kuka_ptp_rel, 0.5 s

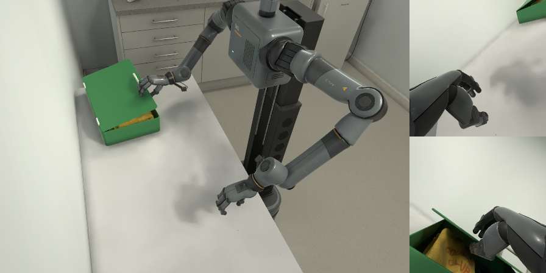R joints -15 59 -34 104 -90 -35 140, 489 -261 158, 72 5 -69, 69 5 72, 20, tips 17 28 123, 25 65 124, 6 65 124, -14 66 121. L joints -56 86 1 111 -32 1 104, 351 439 135, 5 -1 -100, -98 17 -5, 46, tips 16 -16 123, 26 -78 125, 6 -78 124, -15 -78 121. Torso joints 748. Base. Camera 724 977 1106, -30 -65 -70, -93 38 5

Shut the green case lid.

R: PTP_REL {A1 0.24, A2 -0.20, A3 -0.61, A4 -0.99, A5 -1.18, A6 -0.42, A7 1.24}
R: GRIP(19.3)
R: SET_thumb({thumb_x -0.1, thumb_y -1.4, thumb_z 0.6})
L: PTP_REL {A1 0.05, A2 0.03, A3 -0.05, A4 -0.02, A5 0.02, A6 0.00, A7 0.01}
L: GRIP(46.3)
